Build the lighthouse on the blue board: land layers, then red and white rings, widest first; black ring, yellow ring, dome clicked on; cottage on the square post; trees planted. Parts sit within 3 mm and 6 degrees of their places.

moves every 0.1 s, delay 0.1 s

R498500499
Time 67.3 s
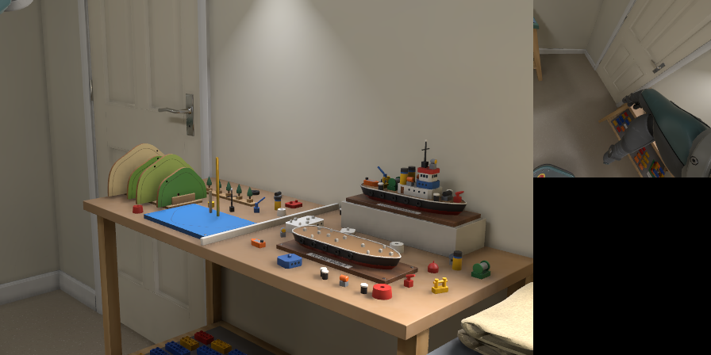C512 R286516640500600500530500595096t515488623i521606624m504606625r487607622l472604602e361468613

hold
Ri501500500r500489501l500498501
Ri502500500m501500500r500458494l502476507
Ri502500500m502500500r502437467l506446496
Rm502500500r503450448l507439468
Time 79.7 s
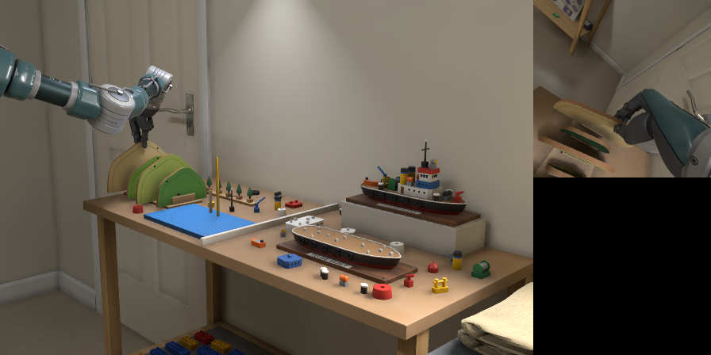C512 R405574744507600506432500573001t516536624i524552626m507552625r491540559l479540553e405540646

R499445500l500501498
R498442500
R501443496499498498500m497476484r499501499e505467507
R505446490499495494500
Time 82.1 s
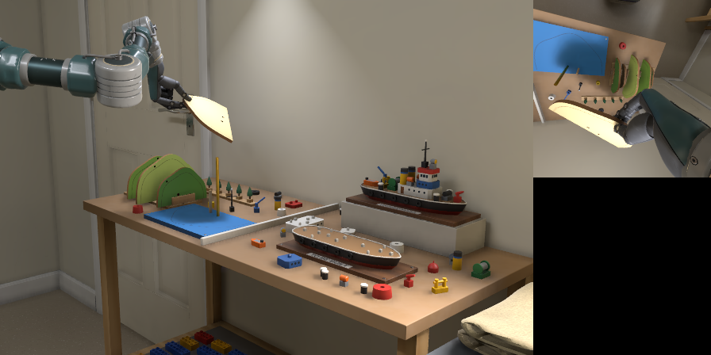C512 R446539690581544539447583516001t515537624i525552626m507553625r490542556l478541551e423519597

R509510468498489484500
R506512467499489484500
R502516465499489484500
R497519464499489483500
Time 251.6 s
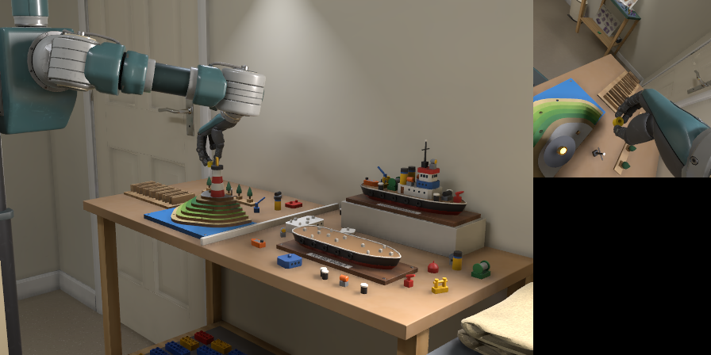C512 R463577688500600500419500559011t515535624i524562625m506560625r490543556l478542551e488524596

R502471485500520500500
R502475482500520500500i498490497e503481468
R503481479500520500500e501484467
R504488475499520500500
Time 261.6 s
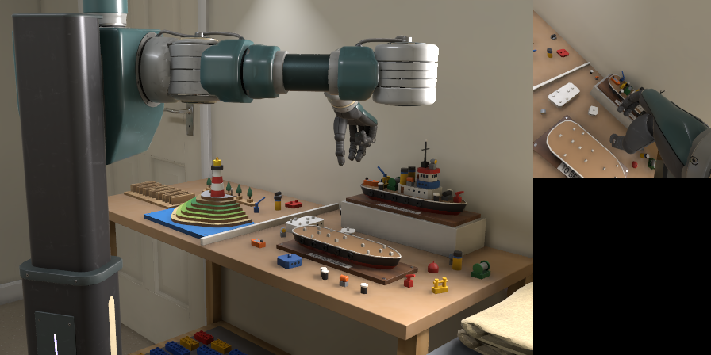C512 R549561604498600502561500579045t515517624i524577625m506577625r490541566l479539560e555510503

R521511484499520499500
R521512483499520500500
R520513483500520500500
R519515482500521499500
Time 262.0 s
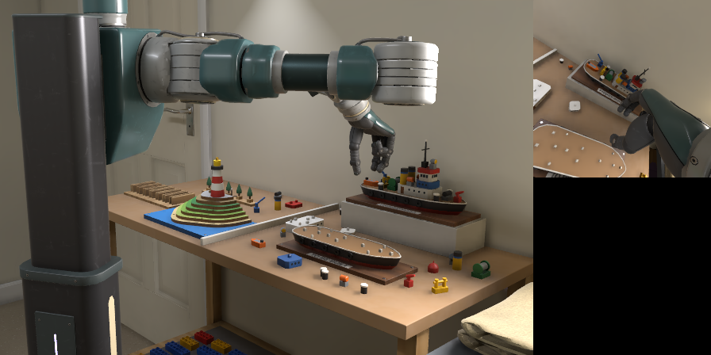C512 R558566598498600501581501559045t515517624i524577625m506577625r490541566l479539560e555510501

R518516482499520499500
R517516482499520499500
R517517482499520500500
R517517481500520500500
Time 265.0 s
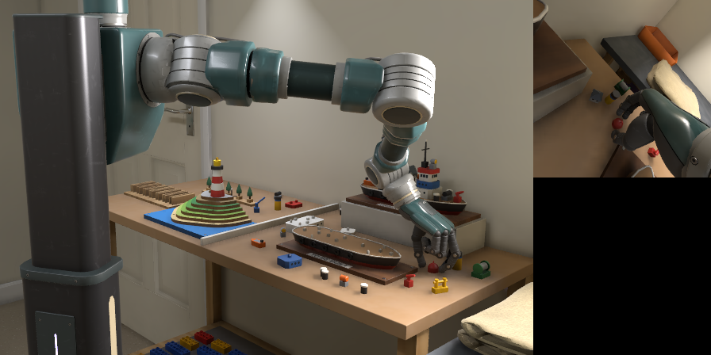C512 R588611570500600500585500447028t515525624i524568625m506568625r490541566l479539560e557517514

Rt500504500i500496500m500496500
Rt499504500i500496500m500496500
Rt499504500i500496500m500496500
Rt500504500i500495500m500496500
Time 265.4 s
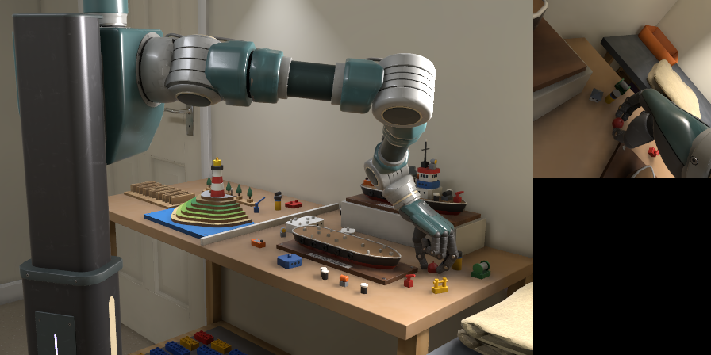C512 R588611570500600500585500447019t515530624i524563625m506563625r490541566l479539560e557518514

Rt500499500i500501500m500496500
Rt501503499i500499499m500499500
Rt501509498i499496499m500498499r500500499l500500499
Rt501515496i499493498m500497498r500500497l501500497
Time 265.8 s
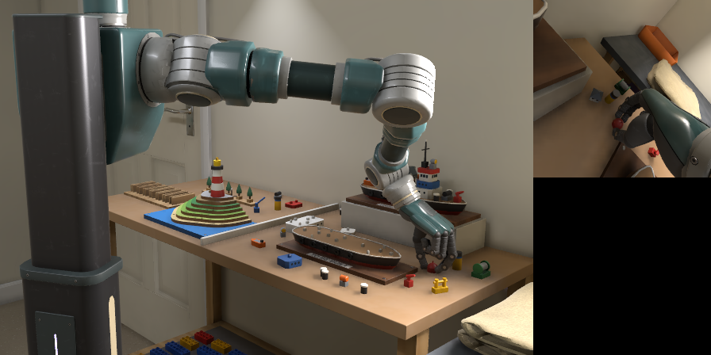C512 R588611570500600500585500447017t515530624i524562625m507561625r490541566l479539560e557518514

Rt501513496m499495497
Rt501513496i499493498m499494498r500500497l501501497
R499498500i499493498r500500497l501501497
R499491500m500494498
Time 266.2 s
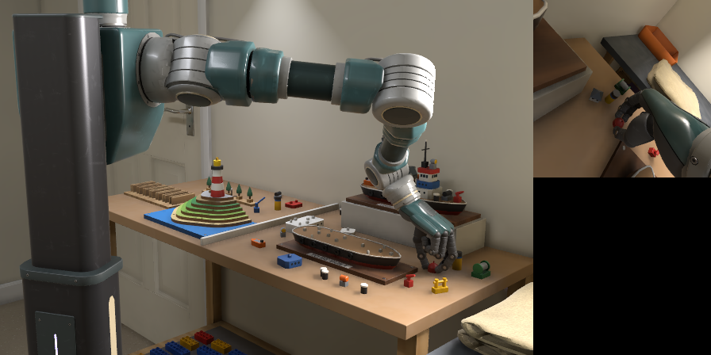C512 R588611570500600500585500447014t515532624i524562625m506562625r490541562l479539556e557518514

R499481500500499500500r500500497l500500498
R496467502500496500500i498492498l500500498
R491457507500493500500t501513496m500493497r500501497l500500498
R480460519500489500500l500501498
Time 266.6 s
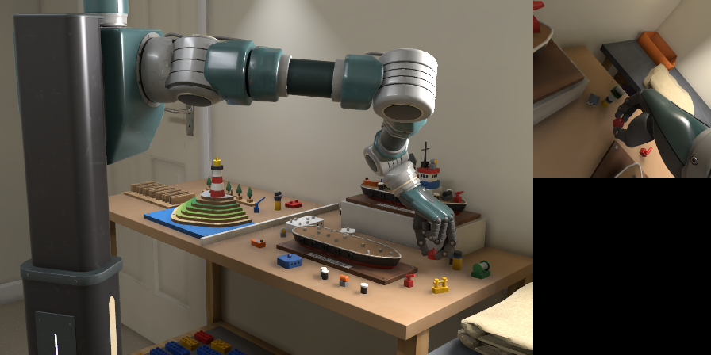C512 R588602571500600500587500451014t515532624i524561626m506561625r490541559l479540553e557515511

R469471531500485500500
R462480539500482500500r499501498
R461484540500481500500
R460485539500481501500r499501499l500501499
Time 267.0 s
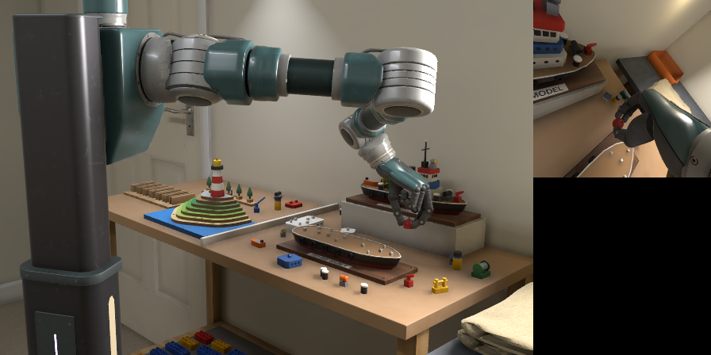C512 R575590584500600500596500471014t515532624i524561626m506561625r490542557l479541552e557514511

R460485539500481501500
R460485539500481500500e502504528
R460485539500481500500e501502531
R460485539500482500500
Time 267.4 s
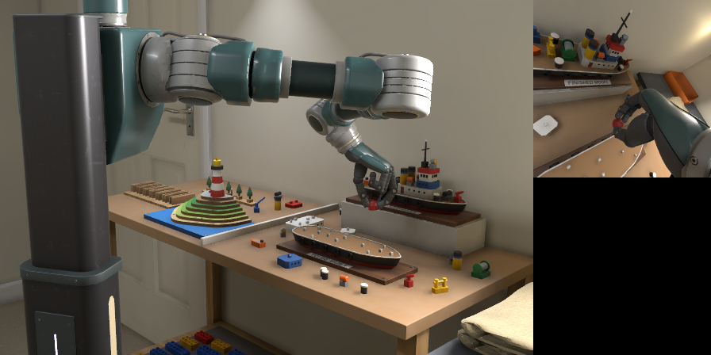C512 R559584600500600500600500498014t515532624i523561626m506561625r489542556l478542551e558517521

R461485539500482500500
R460485539500481501500
R460484539500481501500
R460485539501482500500t500513496r500501500
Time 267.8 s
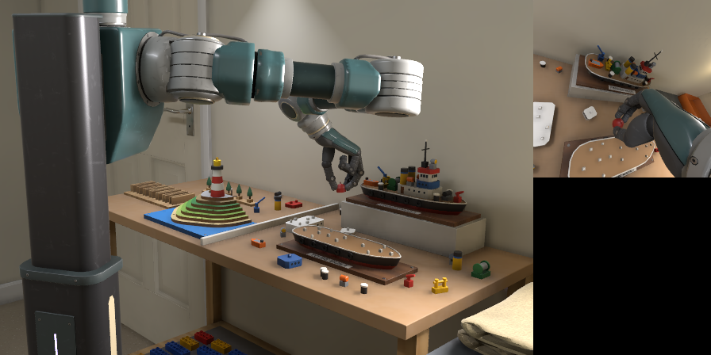C512 R542578616500600499597501525014t515532624i523561626m506561625r489542556l478542551e558518535

R460485539501482500500e493498536
R459485538500481500500e492496535
R458486536500481500500e489497536
R456488535500481501500e488499534
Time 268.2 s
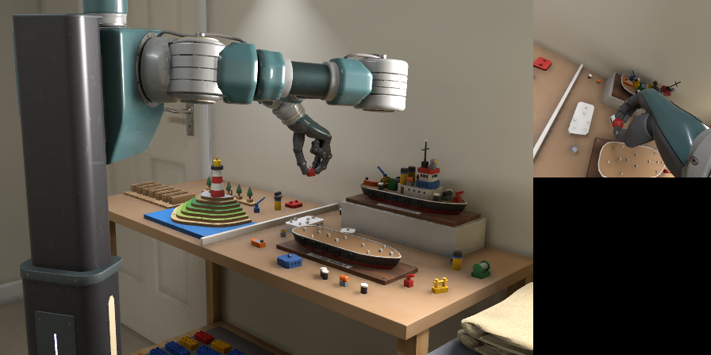C512 R526572632500600499587500550013t514532624i523560625m506561625r490543556l478542551e554518551

R454489533501481501500e487499532
R453489532501481500500e484498534
R452491530501481500500e483497533
R450493528500481500500
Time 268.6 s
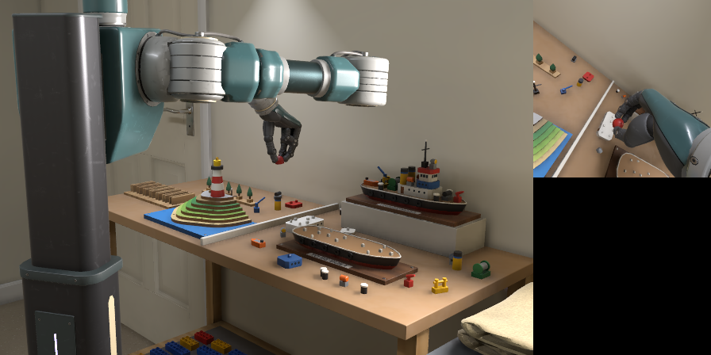C512 R507567645500600499570501571013t514532624i523560625m506561625r490543556l478542551e548517566

R449493526500481500500
R448494526500481501500
R449494525501482501500
R451495523501483500500e476499527
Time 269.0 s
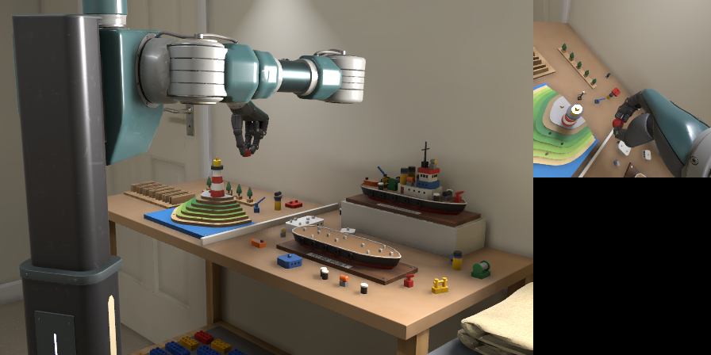C512 R486565656500600499548501588013t514532624i523560625m506561625r490543556l478542551e539517579

R456496521501484500500e477496524
R469499514500489500500
R483503507500493500500
R493503502
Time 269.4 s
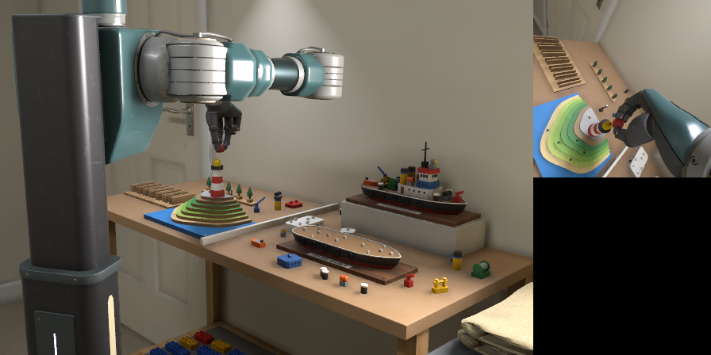C512 R470564664500600499530501595013t514532624i523560625m506561625r490543556l478542551e530516589

hold
hold
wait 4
R499500499499500501500t501521492i498488495m500490495l500500501
R498502500497500503500t503532485i497483492m499484492
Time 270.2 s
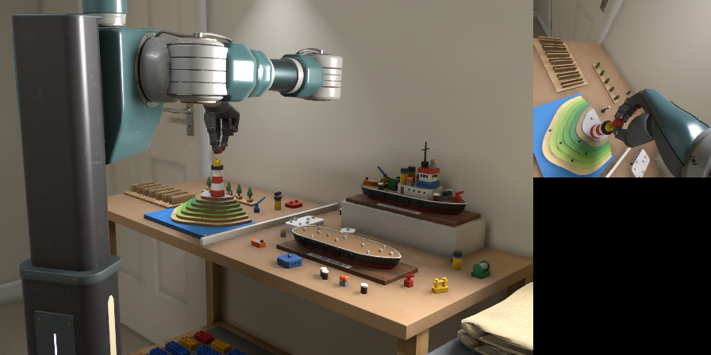C512 R469565664500600499529501596013t514532624i523560625m506561625r490543556l478542551e529517590

R499504500495500504500t503533485i497483492
R499505500494500504500m500483491
R498504500494500503500t505529487i498486494l501500500
R498504500t506523491i499488496m500485492
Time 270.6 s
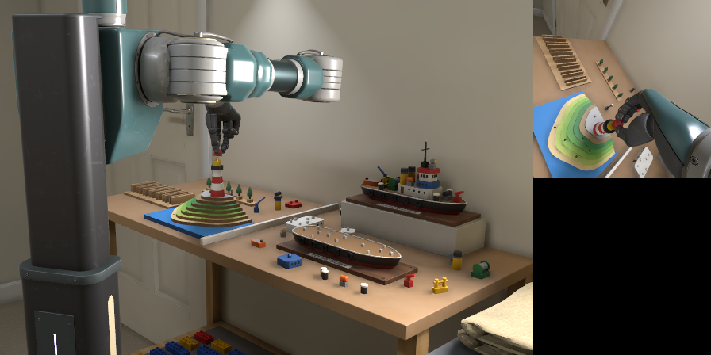C512 R469566664495600493528508596008t511536623i522558624m505561625r490543556l478542551e529518590

R498504499t507520493i498490497m498485493
R498506498500500500500t508519493i498491497m497486493r500499501
R499506498t507517494i498493497m498487493l500499501
R499506498t506514496i499494498m499489495r500499502
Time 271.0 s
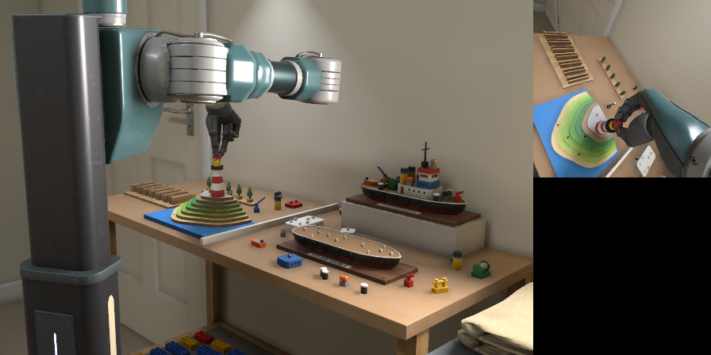C512 R469568664494599490528512595009t512535623i523557624m506561625r490543557l478542551e528519590

R499508499
R498509499t503510497i499496499m500493497r500500502l501500502
R498510498t502505499i499500500m501497499
R498512498r500499502l501499503
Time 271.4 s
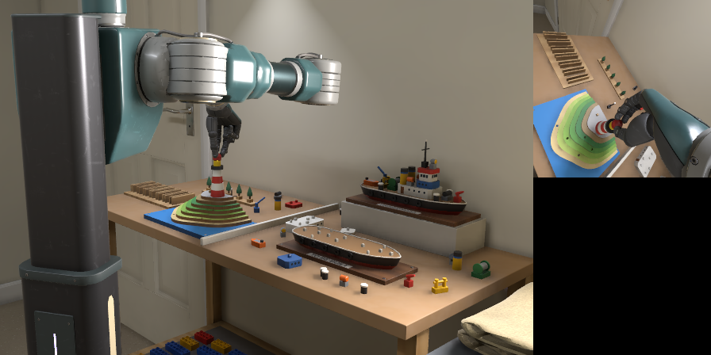C512 R469569664494599490528511595010t514533624i523557624m505559624r490542559l478541553e528519590

R498514498
R499500500500500500500t501507498m500499500r500499502
R498499499499500500500
Rl500500501
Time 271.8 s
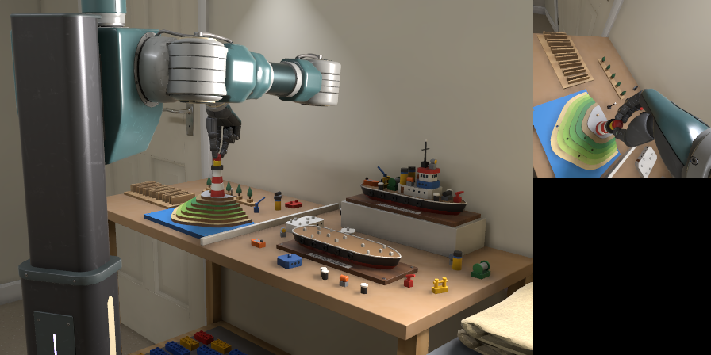C512 R469569664494599491528511595012t514532624i523557624m506560625r490541561l479540555e528520590

Rt502508498i500499500m500498499r500500501
hold
R499501499
hold
R498500498
R498499498
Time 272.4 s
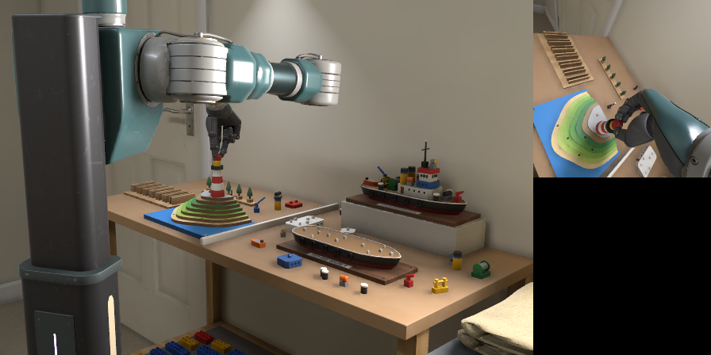C512 R469569664494599490528511595012t514532624i523557624m506560625r490541562l478540556e528520590

R498498499
hold
R498499499
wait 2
R499500499t501503499m500497499
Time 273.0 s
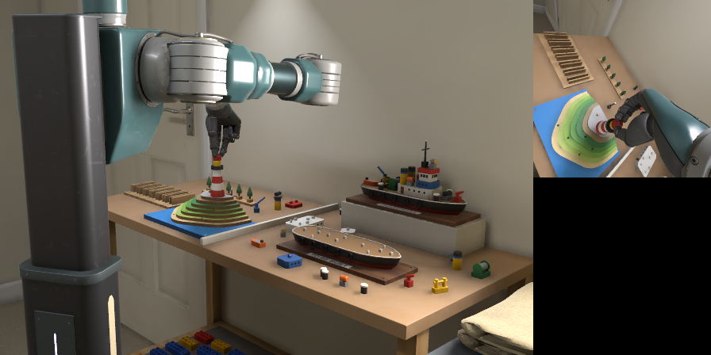C512 R469568664494599490528511595012t514533624i523558625m506561625r490541562l478540556e528519590

Rt500501500i500499500m500499500
Rt500499500i500501500m500501500
R498500499499500500500t500498500i500502500m500502500
Rt500498500i500503500m500503500
Rt500497500i500503500m500503500
Rt500493500i500509500m500507500r500500501l500500501
R499498499t501488500i500514500m500512500r500500502l500500502
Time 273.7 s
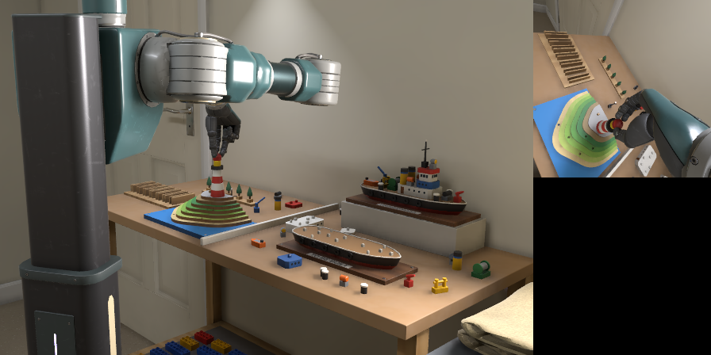C512 R469568664494599489528512595017t514530624i523561625m506564625r490541562l478540556e528519590

R499492499t501489500i500513500
R500483499r500500502
R503470497501498499500i501503500l501500501
R508463493501496499500m500501500
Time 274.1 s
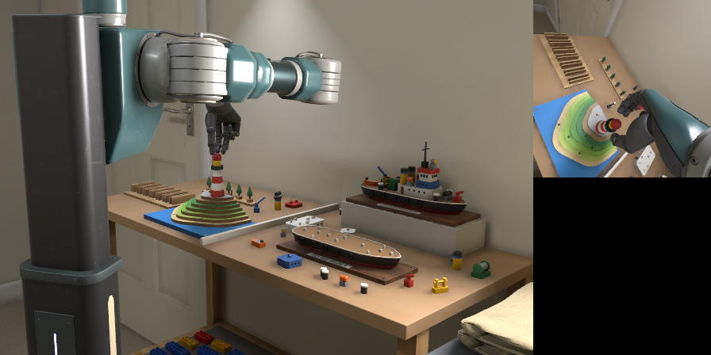C512 R469565664494599489528512595042t515518624i523575625m506575625r490541564l478540558e528518590

R522475482502492498500r500499501e524486478
R535493472503488496500
R544506466503485495500
R544508465503484496500
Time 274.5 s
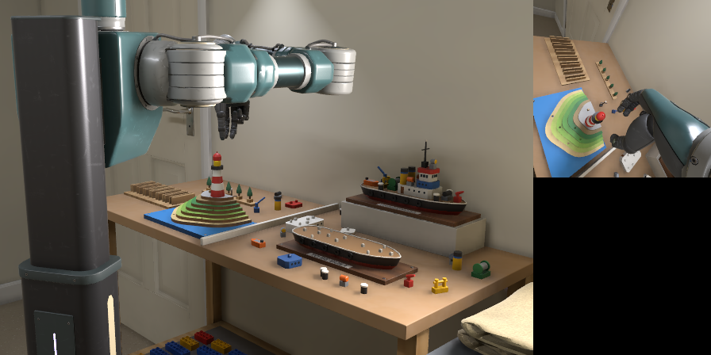C512 R478556658498600492518508598044t515517624i524576625m506576625r490540566l479540559e537513582

R542511466503485496500
R541510466503485496500e528502442
R542510466503485496500e524498439
R543509466504485495500
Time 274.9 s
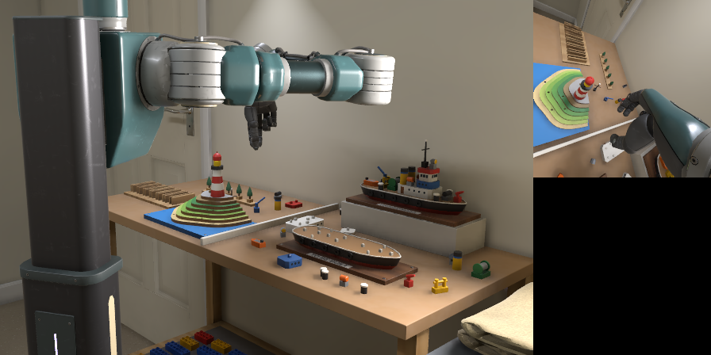C512 R497560644506600497496503600044t515517624i524576625m506576625r490540566l479540559e551516560

R543511465504485495500
R543509466503485496500
R543510466503485496500
R543510466503485495500
